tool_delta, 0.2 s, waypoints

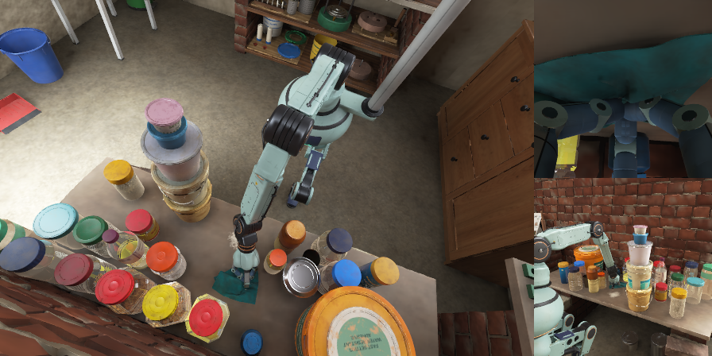R 49 965 121, 4 79 -61, 90 -29 -32, 0, tips 0 -6 141, 4 4 143, -6 6 144. Base. Camera 977, 11 86 50, 99 -13 0

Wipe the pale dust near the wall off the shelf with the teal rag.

R498462498500502501500t500498502i496496498m506494497 B500500500
